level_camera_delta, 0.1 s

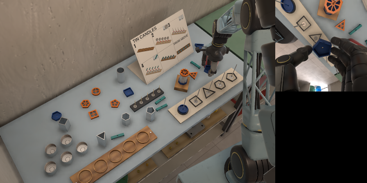R 395 1143 974, 0 100 -1, 6 1 100, 51, tips 0 -37 176, 30 34 178, 0 37 178, -30 33 178. Base. Camera 1349, 0 81 58, 100 0 0

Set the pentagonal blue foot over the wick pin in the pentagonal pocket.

R556492523500497500485t500503499i500500499m500497499r500500499 B500500500
